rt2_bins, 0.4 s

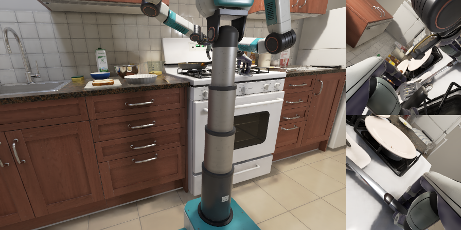R 358 -406 939, 1 -4 -100, 18 -98 4, 15, tips 16 32 122, 21 62 123, 4 62 123, -13 60 120, -27 60 108. L 466 -237 1060, 23 -36 -91, -23 89 -41, 55, tips 15 -13 122, 21 -83 123, 4 -83 123, -12 -83 120, -28 -85 106. Camera -665 468 1075, 89 -31 -32, -34 -94 -3

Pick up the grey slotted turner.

0 104 126 128 128 128 128 253 128 128 128 128 128 128 128 128 128 128 128 128 128 128 128 128 128 128 128 128 128 104 128 128 128 128 128 128 128 128 128 128 128 128 128 128 128
